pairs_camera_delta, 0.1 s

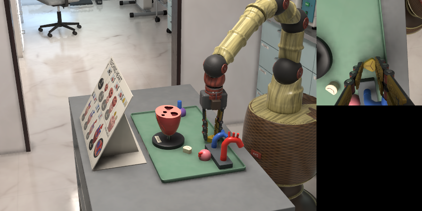R 200 109 1738, 0 89 45, 99 -7 13, 30. Base. Camera 870, -1 -91 -42

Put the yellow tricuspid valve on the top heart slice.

position x=-1 y=-11 z=-5 grip=-9 | base forward=+0 left=+0 turn_left=+0.0
